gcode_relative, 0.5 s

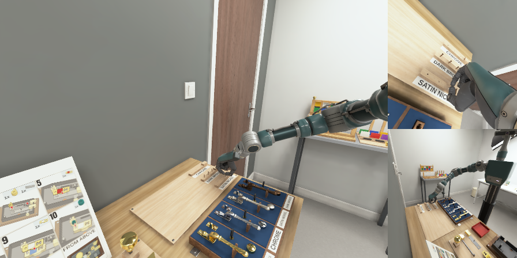R 518 -411 18, -1 -5 -100, 99 -15 0, 0, tips 18 37 105, 20 52 107, 6 44 72, -10 40 65, -21 39 58. Base. Camera 302 313 484, 45 -84 -30, -88 -48 1

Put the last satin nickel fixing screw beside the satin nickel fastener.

G91 G1 X-0.5 Y0.0 Z6.5 A0.0 B0.0 C0.0 S0.4
M100 (thumb) -0.8 2.2 0.4
M100 (index) -0.7 -1.6 0.4
M100 (middle) 0.0 0.1 -2.7
M100 (ring) 0.0 1.0 -1.4
M100 (little) -0.3 1.1 -1.9
